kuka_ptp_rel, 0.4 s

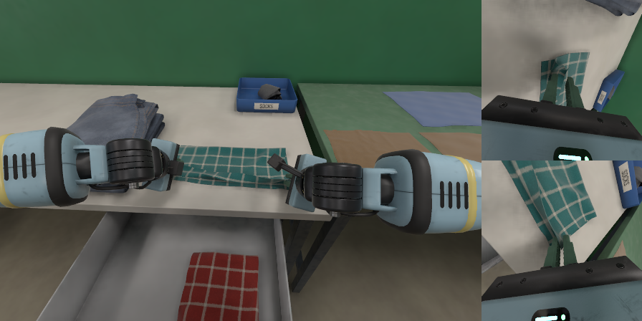R joints 117 41 -95 121 -143 74 13, 572 -128 847, 70 10 -70, 70 -27 66, 8. L joints 125 44 -102 113 -137 65 160, 618 175 850, 69 -7 -72, 70 -20 69, 17. Torso joints 321. Base. Head 0 42. Camera 225 0 1228, 74 0 -67, 0 -100 0

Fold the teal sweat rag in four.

R: PTP_REL {A1 1.62, A2 0.24, A3 1.22, A4 1.11, A5 8.29, A6 1.16, A7 -2.91}
R: GRIP(14.1)
L: PTP_REL {A1 3.37, A2 0.47, A3 -1.13, A4 1.45, A5 8.48, A6 2.12, A7 -3.38}
L: GRIP(17.4)
SET_torso({t1 -1.0})
